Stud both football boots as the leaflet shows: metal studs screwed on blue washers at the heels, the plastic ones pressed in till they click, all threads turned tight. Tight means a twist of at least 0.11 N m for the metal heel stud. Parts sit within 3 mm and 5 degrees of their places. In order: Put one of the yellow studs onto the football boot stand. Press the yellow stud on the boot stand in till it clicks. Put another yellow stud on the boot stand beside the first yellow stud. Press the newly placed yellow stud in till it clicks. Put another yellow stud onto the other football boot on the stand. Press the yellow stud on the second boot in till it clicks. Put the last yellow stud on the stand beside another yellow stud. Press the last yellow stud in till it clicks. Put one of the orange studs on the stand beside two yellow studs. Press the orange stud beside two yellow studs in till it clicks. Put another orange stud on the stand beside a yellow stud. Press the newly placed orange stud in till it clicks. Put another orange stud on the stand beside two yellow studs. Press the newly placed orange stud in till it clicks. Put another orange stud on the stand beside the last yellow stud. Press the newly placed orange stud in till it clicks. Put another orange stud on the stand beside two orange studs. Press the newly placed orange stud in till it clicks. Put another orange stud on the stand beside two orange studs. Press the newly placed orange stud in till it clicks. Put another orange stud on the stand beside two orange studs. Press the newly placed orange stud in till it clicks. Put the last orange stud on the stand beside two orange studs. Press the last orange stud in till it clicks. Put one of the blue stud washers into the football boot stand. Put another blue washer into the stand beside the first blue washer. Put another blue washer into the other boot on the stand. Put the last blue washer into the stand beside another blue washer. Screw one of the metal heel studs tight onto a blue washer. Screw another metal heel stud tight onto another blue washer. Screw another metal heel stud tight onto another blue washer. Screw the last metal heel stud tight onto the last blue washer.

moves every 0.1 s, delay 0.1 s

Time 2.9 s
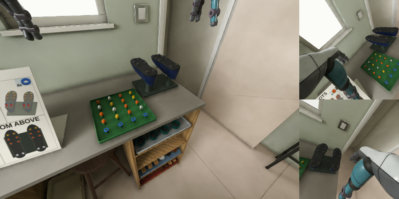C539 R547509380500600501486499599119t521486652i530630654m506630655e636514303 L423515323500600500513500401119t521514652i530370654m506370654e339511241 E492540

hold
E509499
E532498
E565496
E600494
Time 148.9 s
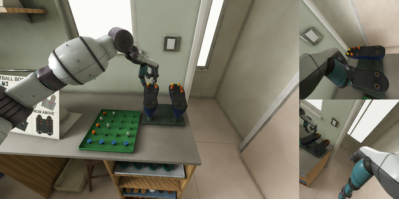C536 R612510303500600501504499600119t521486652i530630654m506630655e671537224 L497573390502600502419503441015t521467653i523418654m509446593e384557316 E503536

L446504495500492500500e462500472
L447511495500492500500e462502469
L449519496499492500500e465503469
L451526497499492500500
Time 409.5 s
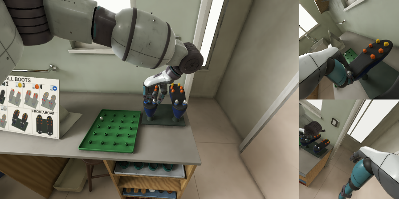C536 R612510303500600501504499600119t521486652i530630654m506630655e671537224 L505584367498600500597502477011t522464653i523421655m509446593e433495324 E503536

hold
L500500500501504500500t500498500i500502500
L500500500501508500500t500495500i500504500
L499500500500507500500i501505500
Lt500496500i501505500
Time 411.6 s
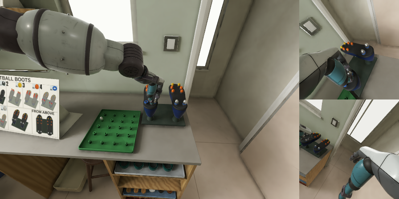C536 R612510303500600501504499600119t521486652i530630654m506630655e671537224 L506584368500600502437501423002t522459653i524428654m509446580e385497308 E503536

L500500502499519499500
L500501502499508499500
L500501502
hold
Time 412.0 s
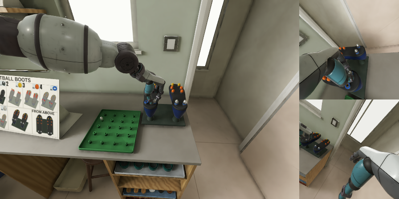C536 R612510303500600501504499600119t521486652i530630654m506630655e671537224 L506584368501600502417502444003t523459653i524428654m509445579e382501308 E503536

Lt500482494i503516494m500499499
Lt500492498i501507498m500499500
Lt500501500i500499500m500501500
Lm500501501
Li500499500
Lt499500500i500499500
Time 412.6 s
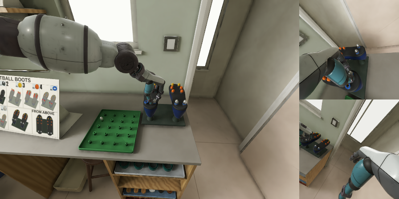C536 R612510303500600501504499600119t521486652i530630654m506630655e671537224 L506584368501600502417502444006t524461653i524426655m509445579e382501308 E503536

Lt500501500i500498500
Lt499502500i499497500
Lt499502499
Lt500502499i500499500
Lt500501500
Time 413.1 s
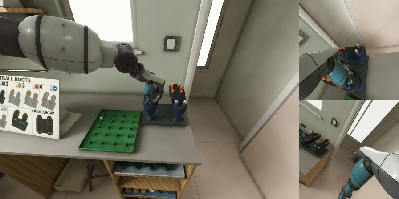C536 R612510303500600501504499600119t521486652i530630654m506630655e671537224 L506585368501600501417502444010t523464653i524423655m509445580e382501308 E503536

Lt500499500i500498500m500501503
Lt499499500m500501509
L499500499501492499500t498499500e496505499
L499500498503481497500m500500504e490515499
L499500498503472496500i500499500m500500503e491526503
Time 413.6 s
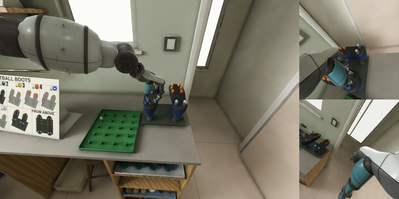C536 R612510303500600501504499600119t521486652i530630654m506630655e671537224 L506585368502600502420502440010t522464653i524421655m509447587e382502308 E503536

L499500499503466498500m500500503e498534510
L499500500502462499500e509530515
L501500500501457500500m500499503
L502499499501452500500
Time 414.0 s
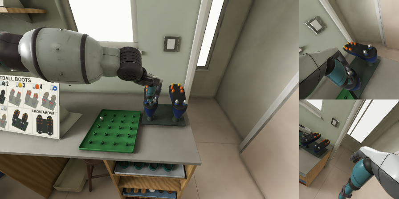C536 R612510303500600501504499600119t521486652i530630654m506630655e671537224 L505585368504600506455507411010t521463653i524420655m509447590e380514311 E503536

L502499498501451501500e550489525
L502499498501457502500
L502499499501469502500
L501500499500485502500
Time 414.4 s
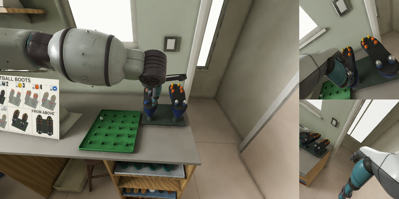C536 R612510303500600501504499600119t521486652i530630654m506630655e671537224 L505585368501600507512507401011t521464653i524420655m509446592e396512320 E503536

Le510496503
L499500500
hold
hold
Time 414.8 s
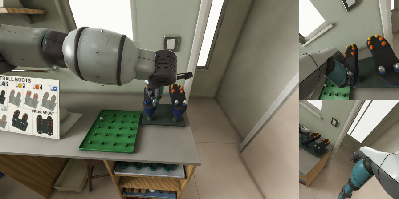C536 R612510303500600501505499600119t521486652i530630654m506630655e671537223 L505585368498600507531507405011t521464653i524420655m509446592e402512322 E503536

hold
hold
hold
L500500499500499500500t500498500i500502500
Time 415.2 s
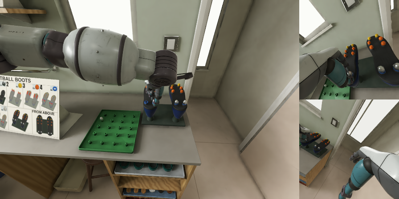C536 R612510303500600501504499600119t521486652i530630654m506630655e671537223 L505585368498600507531507405011t521464653i524420655m509446592e402512322 E503536

L501500499500498500500t500496500i500504500
Lt500496500i500504500
Lt500496500i500504500
Lt500501500i500504500
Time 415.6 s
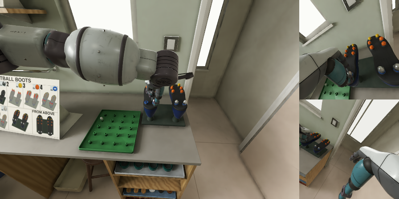C536 R612510303500600501504499600119t521486652i530630654m506630655e671537223 L505585367498600507532507406007t521461653i524423655m509446592e403512322 E503536

Li500504500
Lt501494499i501504499
L500500500500502500500t502483496i502514495m500500497
L500500500500513500500t502482495i503515494m500501496
